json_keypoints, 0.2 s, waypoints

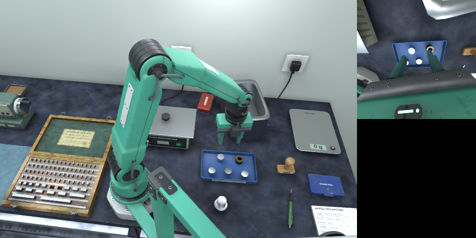R 358 -80 1013, -1 0 -100, 84 -55 -1, 53. Camera -142 -418 1805, 40 51 -76, 78 -62 0
{"arm": {"points": [358.6, -79.7, 1133.2, 327.2, -59.5, 1013.4, 388.6, -99.6, 1013.0]}}

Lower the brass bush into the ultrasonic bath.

{"arm": {"points": [380.0, -124.5, 1091.4, 349.4, -104.5, 971.4, 410.5, -145.0, 971.4]}}
